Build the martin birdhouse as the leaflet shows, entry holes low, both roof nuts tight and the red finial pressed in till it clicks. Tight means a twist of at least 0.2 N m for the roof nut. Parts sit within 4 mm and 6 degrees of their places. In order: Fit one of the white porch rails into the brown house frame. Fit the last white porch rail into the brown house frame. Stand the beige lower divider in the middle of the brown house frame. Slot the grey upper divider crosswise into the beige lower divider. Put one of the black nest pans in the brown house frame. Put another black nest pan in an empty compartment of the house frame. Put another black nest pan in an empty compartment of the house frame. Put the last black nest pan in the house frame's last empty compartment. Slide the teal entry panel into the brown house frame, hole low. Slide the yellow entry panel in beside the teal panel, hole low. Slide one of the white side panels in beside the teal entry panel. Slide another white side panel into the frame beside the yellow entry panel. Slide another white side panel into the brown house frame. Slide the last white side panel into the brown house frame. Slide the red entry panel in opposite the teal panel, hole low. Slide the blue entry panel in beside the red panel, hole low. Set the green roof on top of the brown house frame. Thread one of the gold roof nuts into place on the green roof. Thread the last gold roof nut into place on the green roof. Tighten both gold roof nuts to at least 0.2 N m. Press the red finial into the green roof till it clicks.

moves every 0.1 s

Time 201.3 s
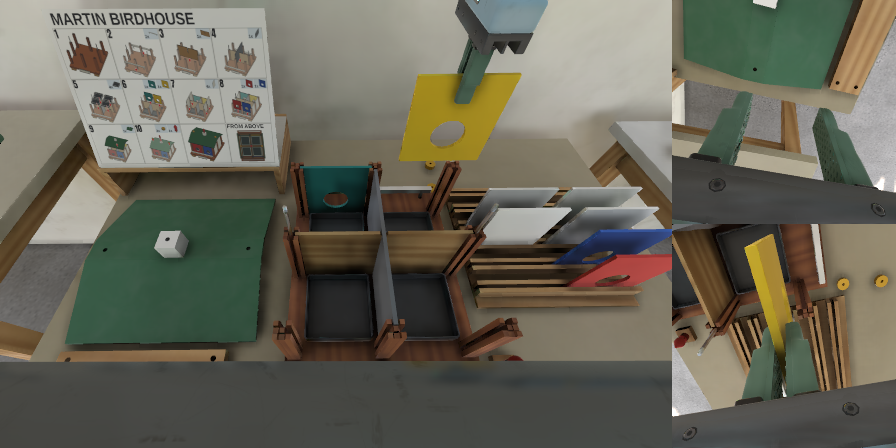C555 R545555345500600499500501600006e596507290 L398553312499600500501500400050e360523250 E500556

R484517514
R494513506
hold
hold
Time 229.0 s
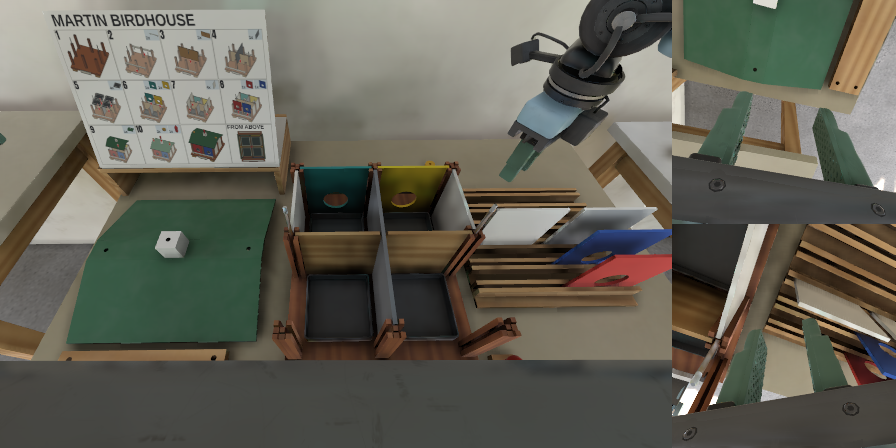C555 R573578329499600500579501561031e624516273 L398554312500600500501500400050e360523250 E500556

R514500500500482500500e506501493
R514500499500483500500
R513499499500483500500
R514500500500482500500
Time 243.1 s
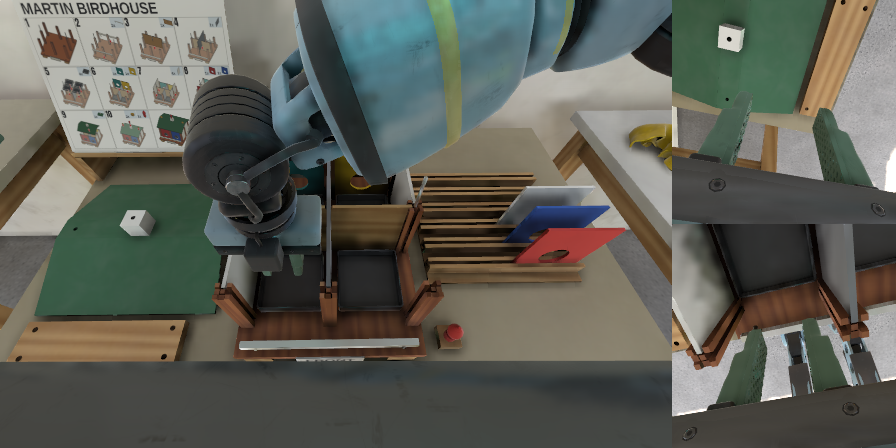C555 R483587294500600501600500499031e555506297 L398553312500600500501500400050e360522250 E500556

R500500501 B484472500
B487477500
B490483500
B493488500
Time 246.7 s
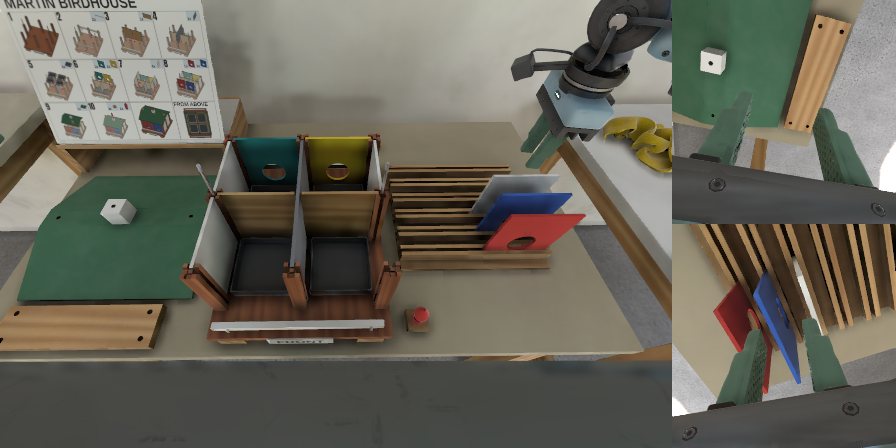C555 R589584344499600500512500599031e623524276 L398553312500600500501500400050e360522249 E500556

R523507513500488499500e499501501
R525515513500494500500
R519522510
R510525505
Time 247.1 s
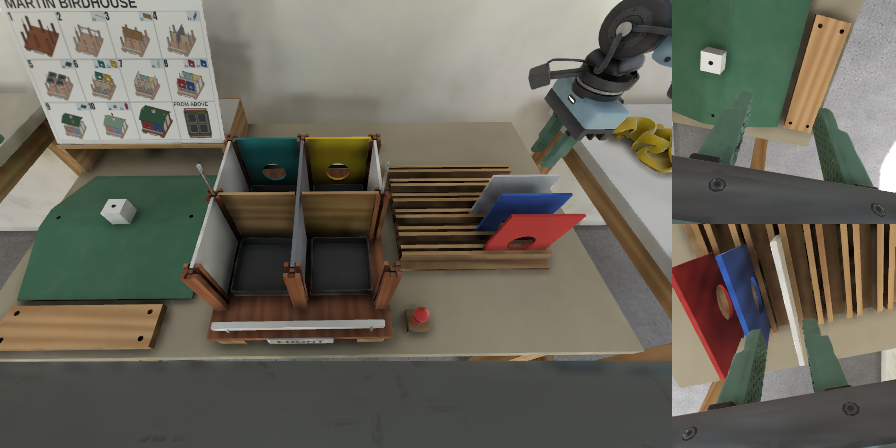C555 R598589349499600500500500600031e622527278 L398553312500600500501500400050e360522249 E500556

R503516502
R501505500
hold
R500500500
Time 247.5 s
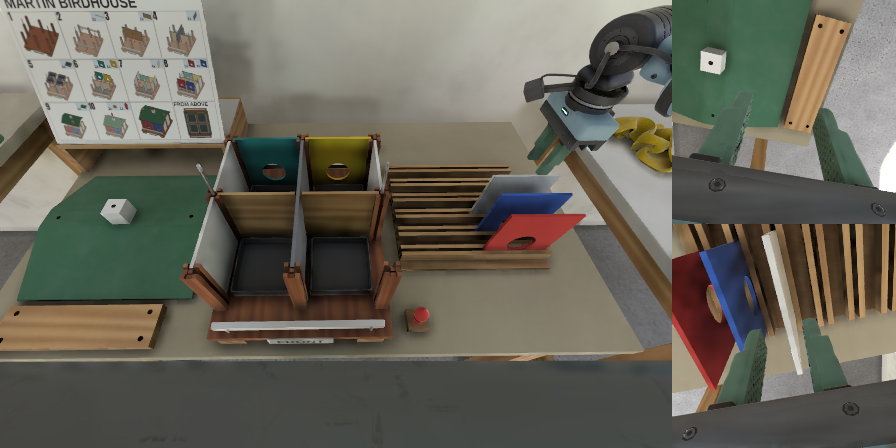C555 R600594350499600500501500600031e622529278 L398553312500600500501500400050e360522249 E500556

R500502500
R500513500
R500525500500499500500
R500530501
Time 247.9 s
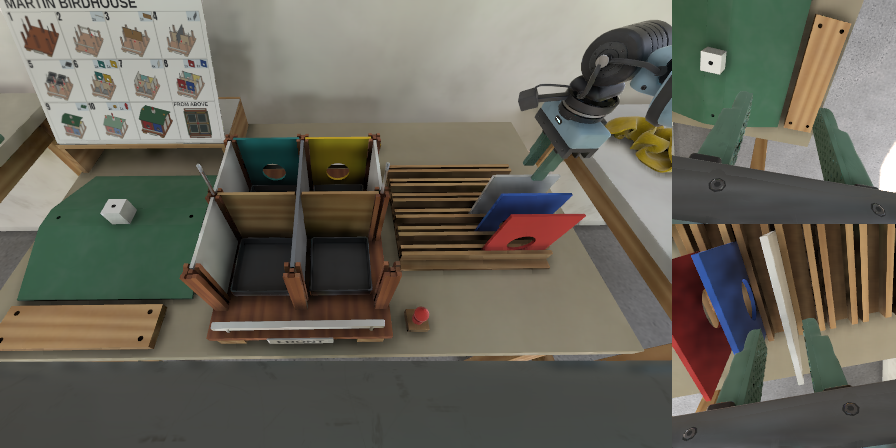C555 R599600350499600500500500600031e622531278 L398553312500600500501500400050e360522249 E500556

R500528501
R500523500
R500517499
R500508500
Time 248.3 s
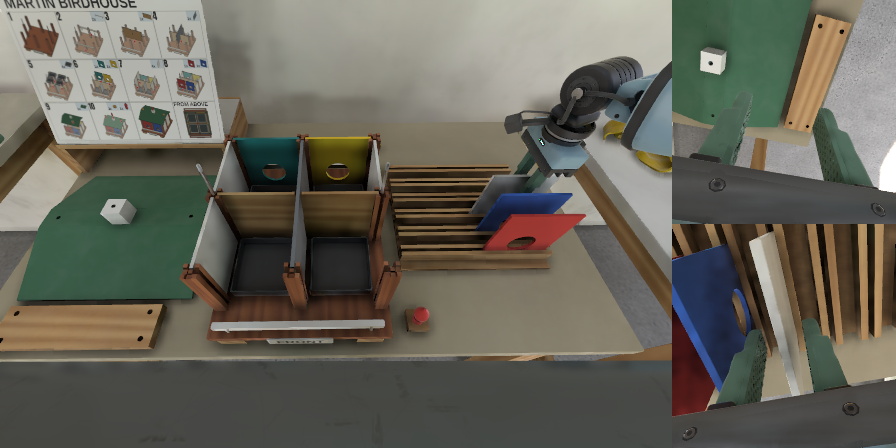C555 R600610350500600500500500600031e621536280 L398553312500600500501500400050e360522249 E500556

R500503500
hold
R500500500500500500470
hold
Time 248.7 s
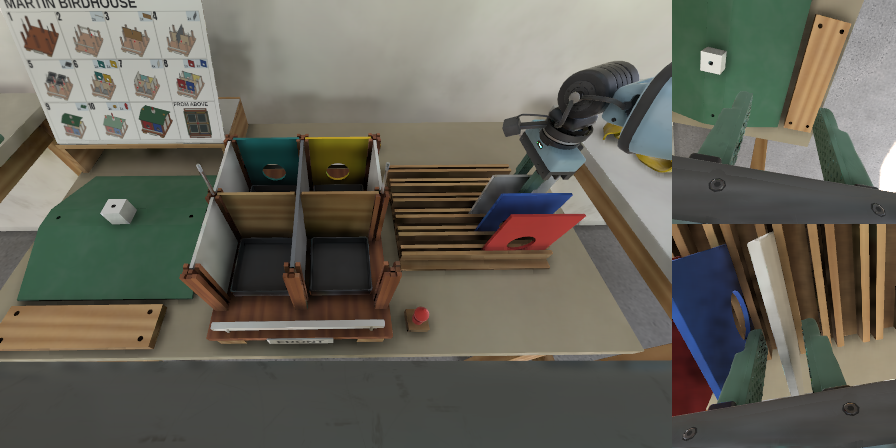C555 R600611350500600500500500600022e621536280 L398553312500600500501500400050e360522249 E500556

hold
hold
R500497500
R500485500
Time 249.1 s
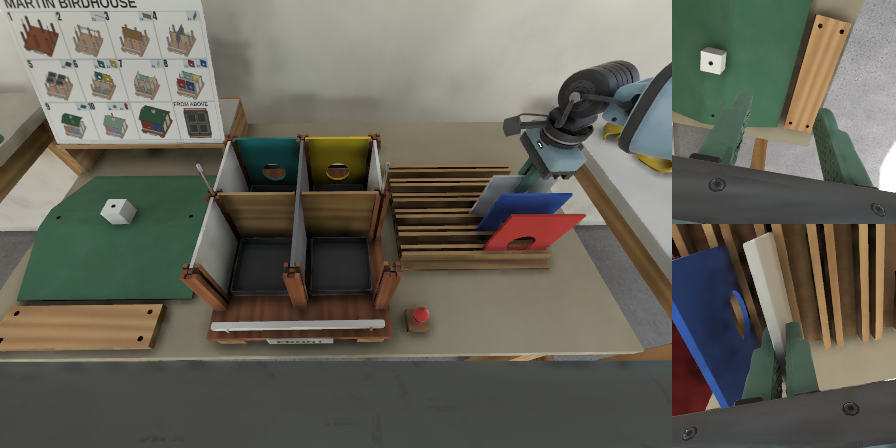C555 R600611350500600500500500600006e621536280 L398553312500600500501500400050e360522249 E500556

R500471499
R500459499e502481497
R500452500e501478496
R500448501e499478498
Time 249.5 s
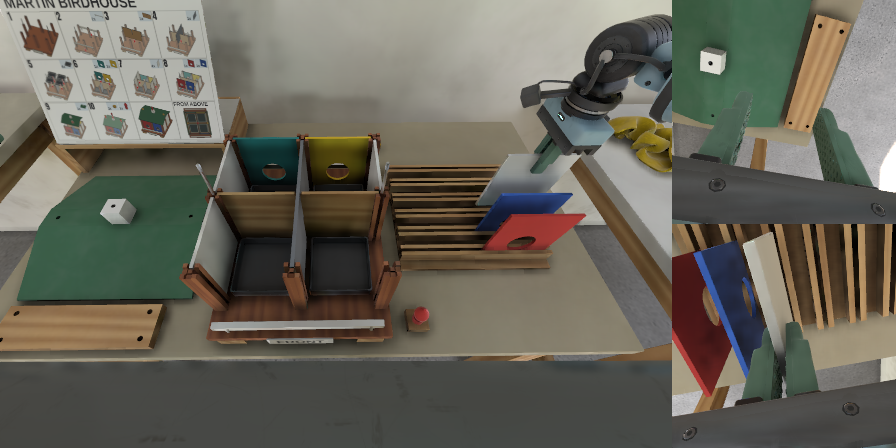C555 R600594350499600500500500600006e622529278 L398553312500600500501500400050e360522249 E500556

R500448501
R500449500
R500446500500501500500
R500447500
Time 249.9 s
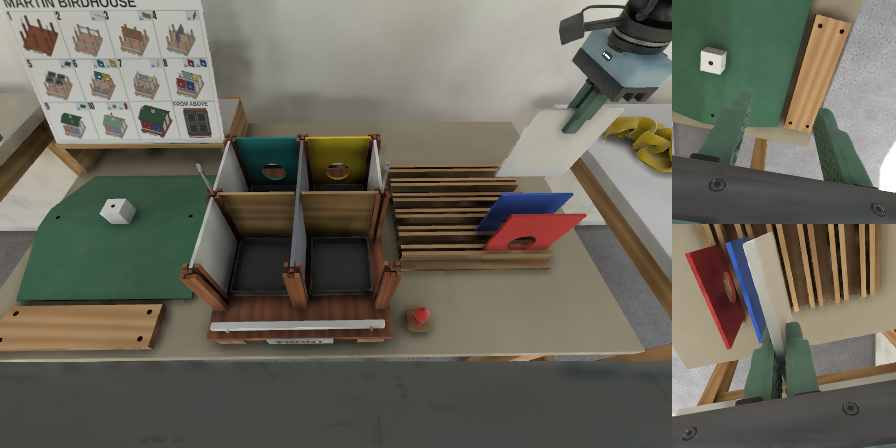C555 R600570350499600500500500600006e621520277 L398553312500600500501500400050e360522249 E500556

R500448500
R498449499e489477502
R496450498500501499500e487476502
R489461495500505499500e490481500
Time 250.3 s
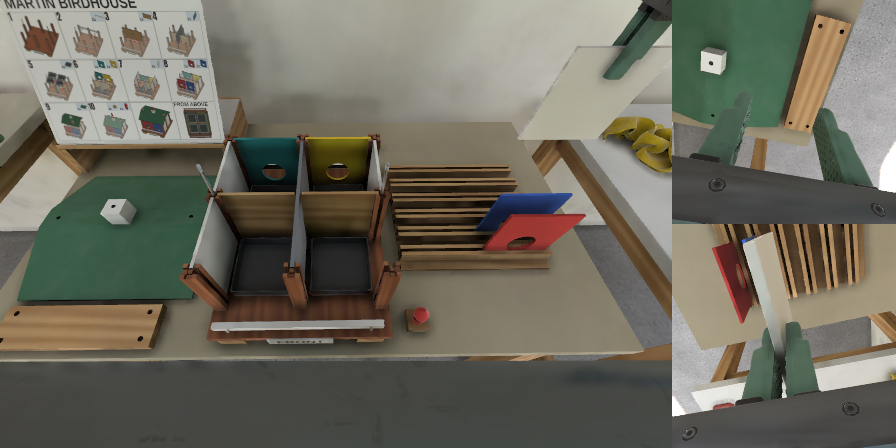C555 R599548349499600500501500600006e617510277 L398553312499600500501500400050e360522249 E500556

R482475491500510500500
R477486488500514500500
R474495486500517500500
R472499485500518500500
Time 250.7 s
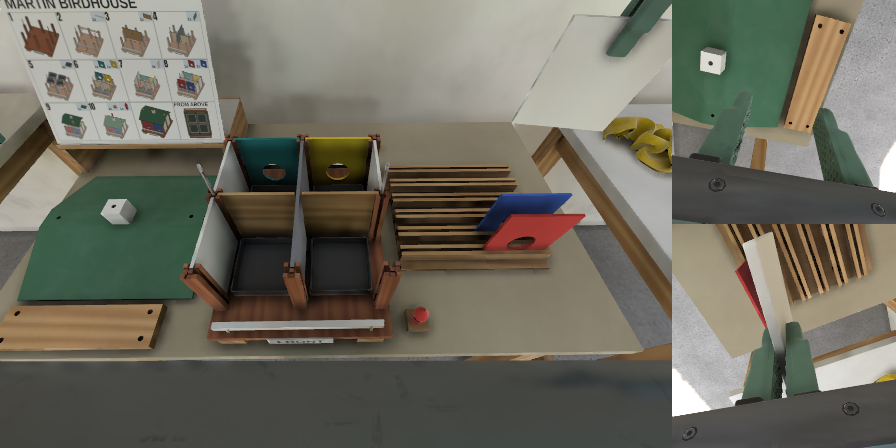C555 R589541345500600500521500598006e616506276 L398553312500600500501500400050e360522249 E500556

R471499485500518501500
R470499484500518501500
R470500484500518500500e497491497
R469500484500518500500
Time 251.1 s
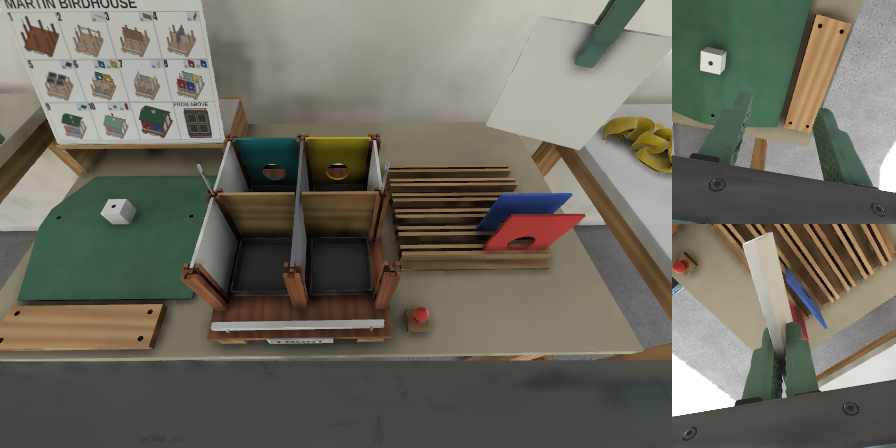C555 R576541338500600500547500588006e615503275 L398553312500600500501500400050e360522249 E500556

R469500484500518501500
R469500484500518501500
R470500484500518500500
R470500484500518500500
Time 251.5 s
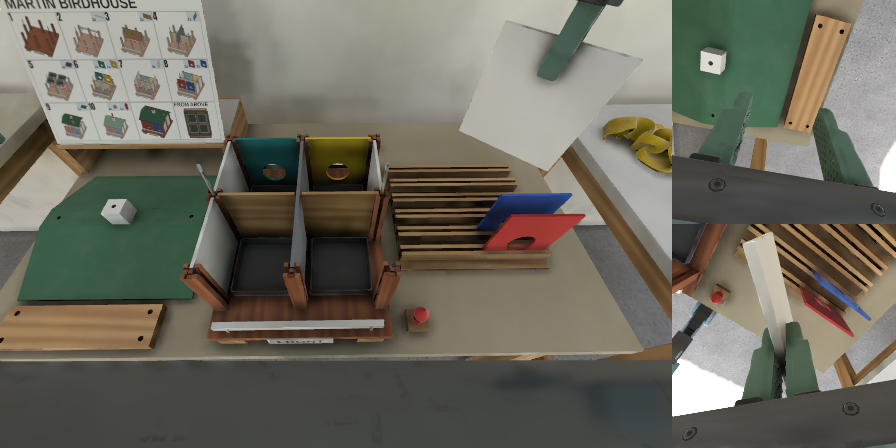C555 R564541332500600500567500574006e612500275 L398553312500600500501500400050e360522249 E500556

R469500484500518501500e489489501
R469500484500518501500e487486500
R469500483500518500500
R470499483500518500500
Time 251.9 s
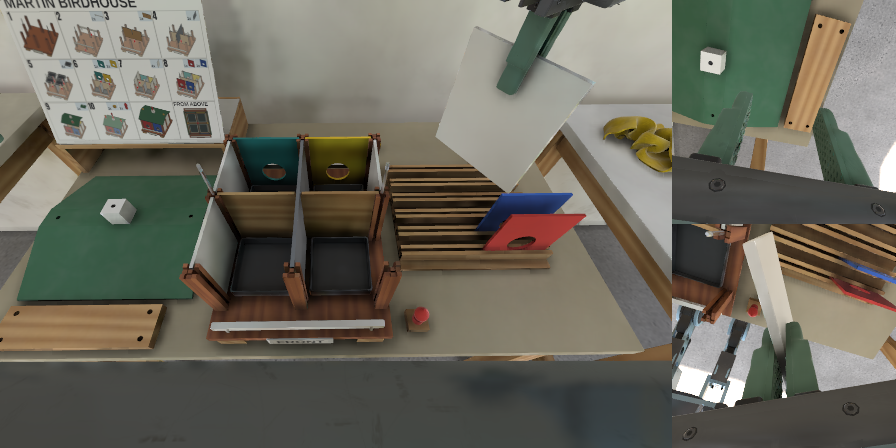C555 R548540324500600501587500550006e607494276 L398553312499600500501500400050e360522249 E500556

R470500484500518500500e487498508
R470500485500518501500e486499509
R471501485499518501500e484494506
R476499487500518500500e486495505
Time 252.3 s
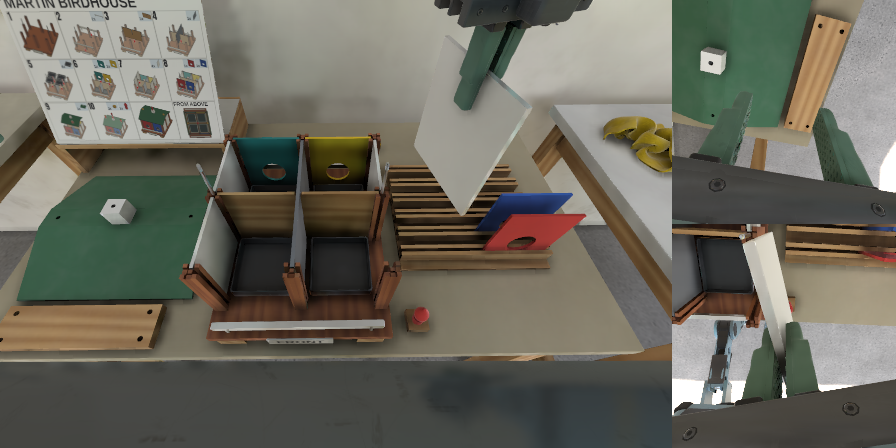C555 R535541317500600500597500524006e600492278 L398553312499600500501500400050e360522249 E500556

R480501489500518500500e489500506
R480506489500515501500e489500506
R480512489500511501500
R483526491500506500500
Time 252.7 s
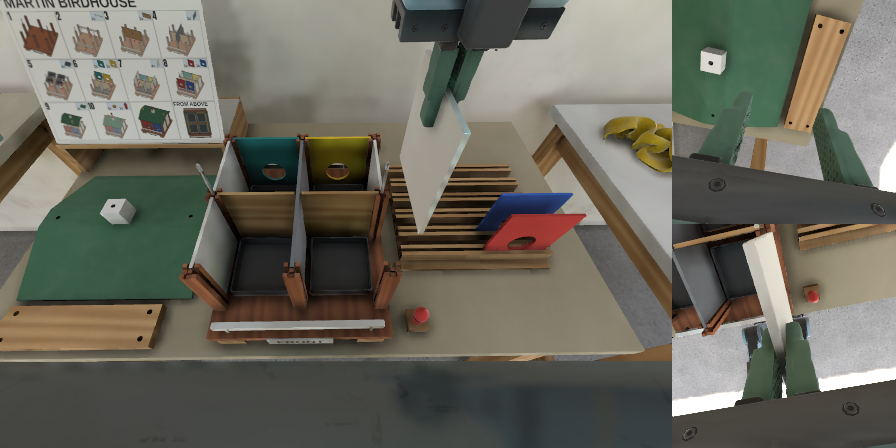C555 R526543312500600500600500501006e595492281 L398553312499600500501500400050e360522249 E500556

R489539494
R495539497
R499531499
R500518500
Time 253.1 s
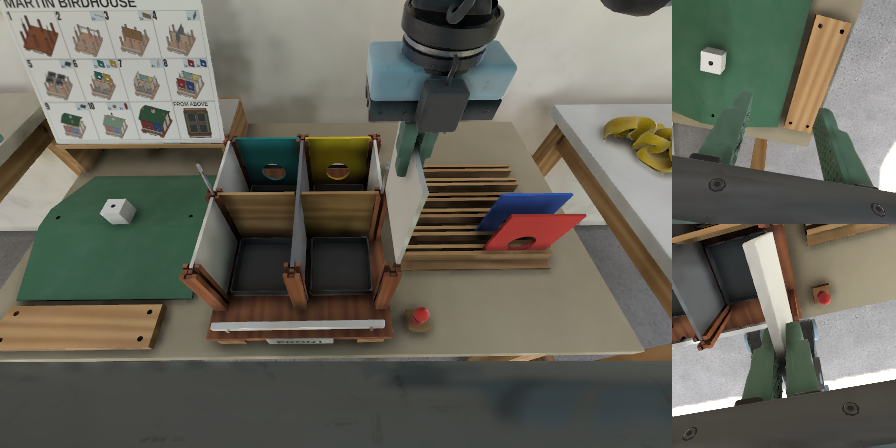C555 R523559310500600500600500500006e594497285 L398553312500600500501500400050e360522249 E500556

hold
hold
hold
R500502505
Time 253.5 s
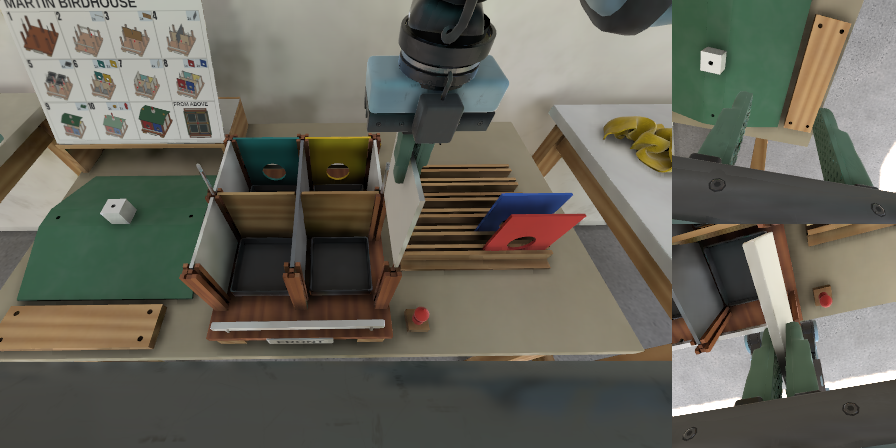C555 R523560311500600500600500500006e594497286 L398553312500600500501500400050e360522249 E500556

R499505509
R499507508
R499507504500500501500
R500506501
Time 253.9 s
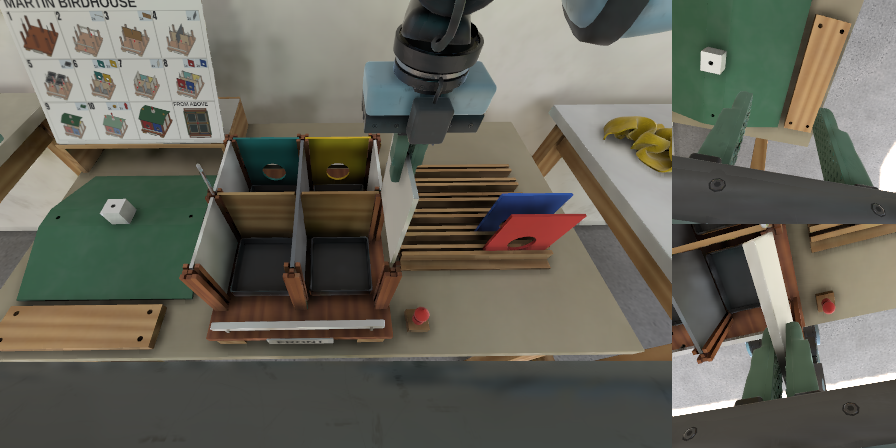C555 R522563314500600500600500500006e593499287 L398553312500600500501500400050e360522249 E500556

R501506500
R500507500
R499509500
R500515500e498504503
